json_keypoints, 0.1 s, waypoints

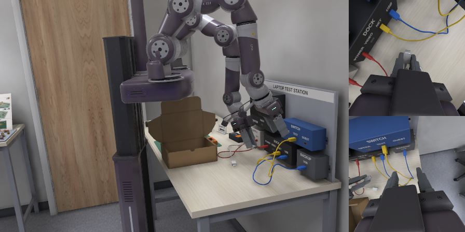R 458 -183 212, 44 16 -88, 34 -94 0, 51. L 383 26 90, 32 -33 -89, -70 -71 1, 20. Base. Camera 219 -1294 540, -12 97 -22, 99 11 -7
{"right": {"points": [405.9, -202.0, 317.6, 446.6, -149.3, 211.7, 470.4, -215.9, 211.4]}, "left": {"points": [345.1, 64.7, 196.9, 369.4, 11.5, 90.3, 397.4, 39.8, 90.0]}, "base": [0.0, 0.0, 0.000]}

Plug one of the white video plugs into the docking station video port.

{"right": {"points": [405.8, -202.8, 317.3, 446.7, -149.3, 211.9, 470.6, -215.9, 211.1]}, "left": {"points": [346.5, 61.7, 199.4, 384.0, 20.6, 92.6, 396.1, 36.6, 92.6]}, "base": [0.0, 0.3, 0.000]}
